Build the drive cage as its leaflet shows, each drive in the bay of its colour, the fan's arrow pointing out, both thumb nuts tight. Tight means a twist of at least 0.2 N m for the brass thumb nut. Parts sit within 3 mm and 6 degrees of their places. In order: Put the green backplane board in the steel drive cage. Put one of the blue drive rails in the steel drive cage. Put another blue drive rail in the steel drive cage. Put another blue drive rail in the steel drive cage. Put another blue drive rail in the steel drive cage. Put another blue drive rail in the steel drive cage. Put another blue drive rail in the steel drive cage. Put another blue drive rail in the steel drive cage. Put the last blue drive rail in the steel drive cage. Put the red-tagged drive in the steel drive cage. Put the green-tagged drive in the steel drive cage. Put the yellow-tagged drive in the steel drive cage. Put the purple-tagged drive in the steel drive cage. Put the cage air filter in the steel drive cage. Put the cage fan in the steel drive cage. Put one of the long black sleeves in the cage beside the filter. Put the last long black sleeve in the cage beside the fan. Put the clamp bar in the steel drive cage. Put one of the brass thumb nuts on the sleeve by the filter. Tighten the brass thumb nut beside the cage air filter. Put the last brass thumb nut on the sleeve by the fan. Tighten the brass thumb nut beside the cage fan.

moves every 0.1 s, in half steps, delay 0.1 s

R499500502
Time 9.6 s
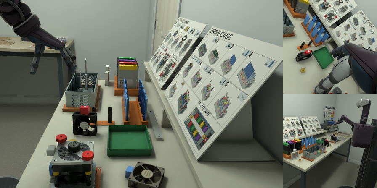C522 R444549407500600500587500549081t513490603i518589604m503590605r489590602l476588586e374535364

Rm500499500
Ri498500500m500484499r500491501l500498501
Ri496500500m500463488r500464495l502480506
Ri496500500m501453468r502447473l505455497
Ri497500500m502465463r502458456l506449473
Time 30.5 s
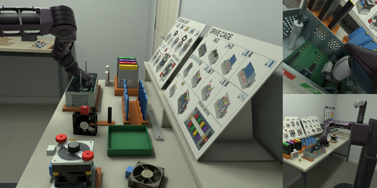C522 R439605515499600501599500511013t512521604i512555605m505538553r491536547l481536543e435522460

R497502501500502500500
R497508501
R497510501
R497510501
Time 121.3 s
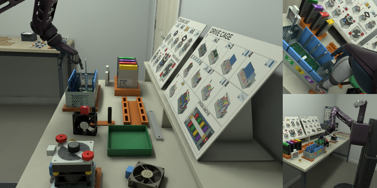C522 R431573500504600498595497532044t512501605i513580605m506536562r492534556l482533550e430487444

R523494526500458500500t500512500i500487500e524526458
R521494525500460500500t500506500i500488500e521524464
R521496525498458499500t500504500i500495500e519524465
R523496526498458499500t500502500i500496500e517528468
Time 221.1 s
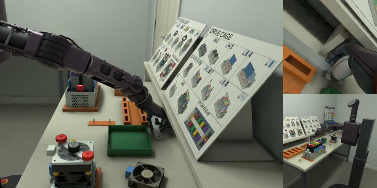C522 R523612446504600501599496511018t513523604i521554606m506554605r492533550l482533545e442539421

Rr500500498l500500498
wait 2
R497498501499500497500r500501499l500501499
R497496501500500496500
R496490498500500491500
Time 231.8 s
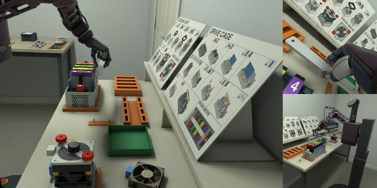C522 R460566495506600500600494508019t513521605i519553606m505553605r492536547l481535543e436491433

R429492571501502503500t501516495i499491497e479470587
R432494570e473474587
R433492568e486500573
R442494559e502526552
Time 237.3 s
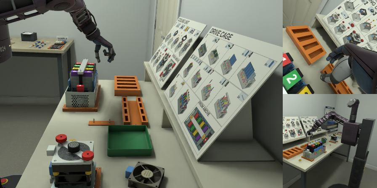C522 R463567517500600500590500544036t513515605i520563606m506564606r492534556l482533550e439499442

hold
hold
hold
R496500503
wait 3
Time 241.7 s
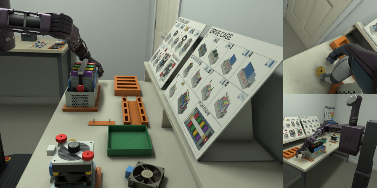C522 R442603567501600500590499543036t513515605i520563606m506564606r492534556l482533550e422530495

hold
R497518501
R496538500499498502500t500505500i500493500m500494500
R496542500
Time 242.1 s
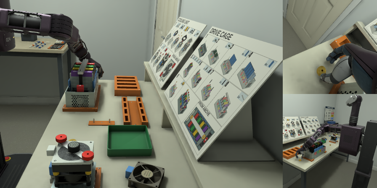C522 R441607567500600500590500544034t513516605i520562606m506563606r492534556l482533550e422533495

R498532499t500505500i500493500m500494500
R497516501t500504500i500493500m500494500
Rt500504500i500493500m500494500
Rt500502500i500492499m500494500
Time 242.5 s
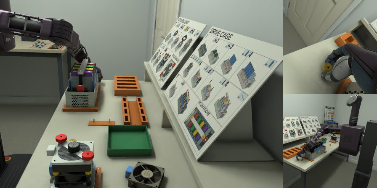C522 R441611567500600500590500544021t513520605i520553606m506555606r492534556l482533550e422536496

Rt500504499i500497499m500498499
Rt501510498i499496498m499498498r500500498l500500498
Rt501512497m499498498
R500500500t501512497i499494498m500495498r500500497l501500498
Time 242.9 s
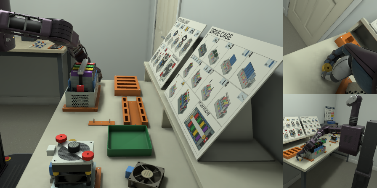C522 R441611567500600500590500544020t513521605i520552606m505555605r492534554l482533548e422536496

Rl501500498
Rt501510498i499493498r500500498
Rr500500498l500500498
hold
R500500500r500500498l500500498
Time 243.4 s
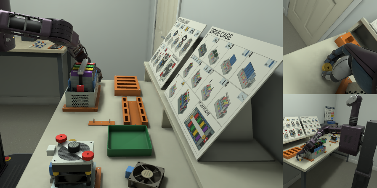C522 R441611567500600500590500544019t513521605i520552606m506554605r492534551l483533546e422536496

hold
Rr500500498l500501498
hold
Rr499501498
hold
R498486499
R497464501e504470497
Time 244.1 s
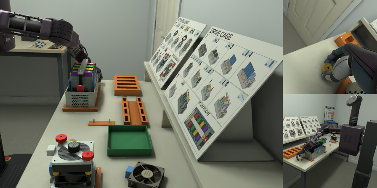C522 R441611567500600500590500544019t512521605i520552606m506554605r491535548l482534543e422536495

R497434501e505450494
R497408501e506432492
R498394499500498500500
R498386499500494500500
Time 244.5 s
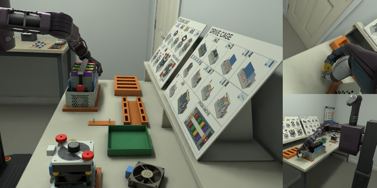C522 R441597567500600500590500544019t512521605i520552606m506554605r491535548l482534543e423523493

R496392494500484500500e496424470
R495404487500472500500
R495428482500466500500
R495456482500462500500
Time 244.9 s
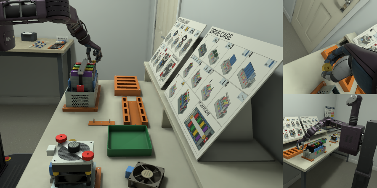C522 R441575564500600500581500558019t512521605i520552606m506554605r491535548l482534543e422510485

R495478482500460500500
R495486482500460500500
R494490480499462502500
R494492480499460502500e495490469
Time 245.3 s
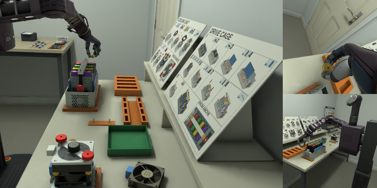C522 R440572560500600500562500578019t512521605i520552606m506554605r491535548l482534543e421509477

R493492481500460500500
R493492481500460500500t502511497m499496499r500501499l500501499
R493492481498460499500
R495492482498460499500
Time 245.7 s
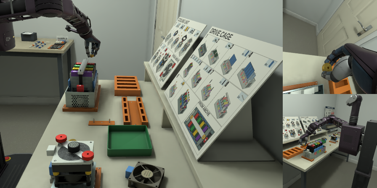C522 R439571556499600500541500591019t513521604i520552606m505554605r491535547l482534543e420508471

R495490482500460500500
R495492482500460500500
R495492482500460500500
R493492481500460500500
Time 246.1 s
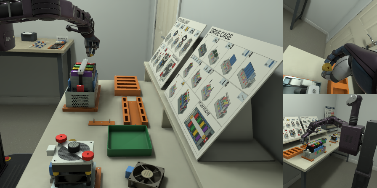C522 R439569552500600500515500599019t513521604i520552606m505554605r491536547l482535542e420513466

R493490481500460500500
R493492481500460500500e501518494
R493492481500460500500
R494490484500460500500
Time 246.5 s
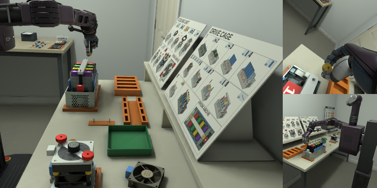C522 R438567548500600500487500599019t513521604i520552606m505554605r491536547l482535542e420517464

R494492484498460499500
R493492481498460499500
R493492481500460500500
R495490482500462500500
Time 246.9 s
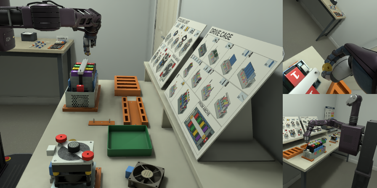C522 R437566544500600500457500590019t513521604i520552606m505554605r491536547l482535542e421521465

R494492484500466500500
R494494489498472499500e502494510
R494502493498480499500e502488510
R497514496498488499500e501490507
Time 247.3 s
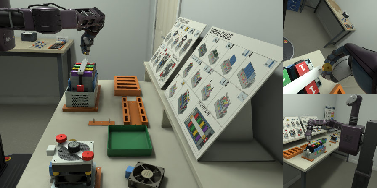C522 R436565541500600500441500581019t513521604i520552606m505554605r491536547l482535542e421520466

R498520499e499496502
hold
hold
hold
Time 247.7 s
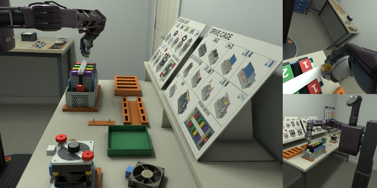C522 R436567540500600500438500579019t513521604i520552606m505554605r491536547l482535542e421520467

Rt500510498i499493498m501496498
hold
hold
R496502500500498500500
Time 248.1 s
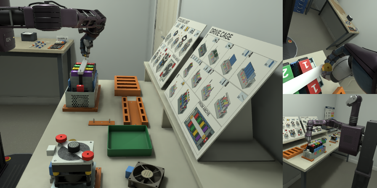C522 R436567541500600500438500579019t512521604i520551606m506554605r491536547l482535542e421520467

R494504499
R493506501500498500500
R495508502
R496510503
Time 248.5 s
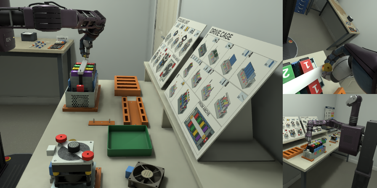C522 R436568540500600500437500578019t512521604i520551606m506554605r491536547l482535542e421521466

R499508502500504500500
R499504502500528500500t502511497m500496499
R497502501500556500500
R497500501501572498500
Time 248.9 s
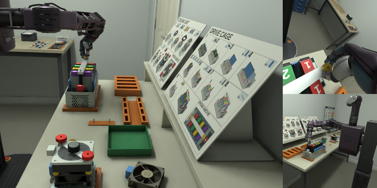C522 R436570540500600500448500585019t512521604i520552606m506554605r491536547l482535542e420520462

R497498501500570500500e484464459
R497498501500546500500t504511498
hold
R497500501500504500500
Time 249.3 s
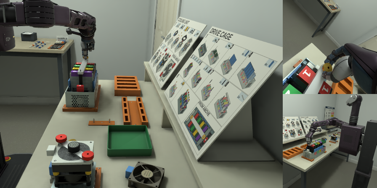C522 R436570540500600500484500599019t512521604i520552606m506555606r491536547l482535542e418515457

hold
hold
R497500501500532500500t504516496i498491497m499492497l500500501
R499500502498564499500t505519494i498489496m499491496e485438493
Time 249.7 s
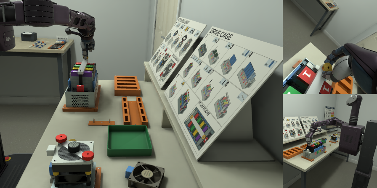C522 R436570540500600500486500599019t512522604i521552606m506555606r491536547l482535542e417514457

R497498501500578500500t504520494e481410507
R496500500500578500500t504519494i497488496e487436509
R496500500500574500500m499491497e497490501
R496500500500580500500e507524503
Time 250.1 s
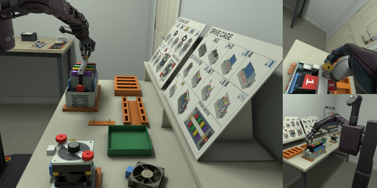C522 R436570540500600499537501593018t512523604i520552606m506555605r491536547l482535543e415503457

R498500499501594498500
R497500501501606498500
R497500501499608497500e516476576
R495500502498608499500e504434605
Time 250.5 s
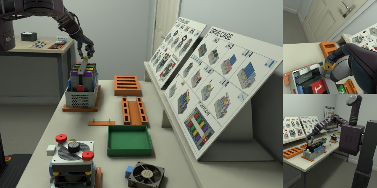C522 R436570540499600500586500552018t514524604i520553606m505555606r491536547l482535543e418505465

R495500502498608499500e486406630
R496500500498610499500t502517495i498486495m500490496l500500499e468406644
R496500500498610499500e457422639
R496498500498608499500e467464613
